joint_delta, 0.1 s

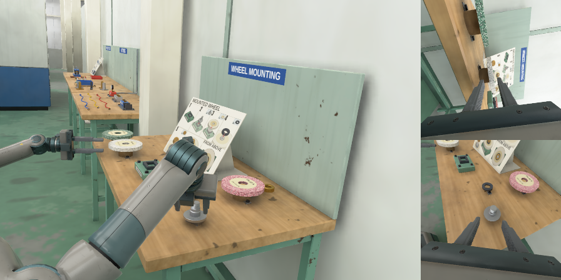R joints 43 46 -11 90 -105 88 -29, 716 -402 81, 48 48 -74, 70 -71 0, 64. L joints 19 34 -5 91 -87 30 -144, 777 344 46, 87 -49 0, 0 0 100, 38. Torso joints 633. Base. Camera 212 -1017 490, 64 72 -26, 76 -65 7

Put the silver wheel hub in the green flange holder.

R575470448410499531433500 L499500501501501500500500 B500500500
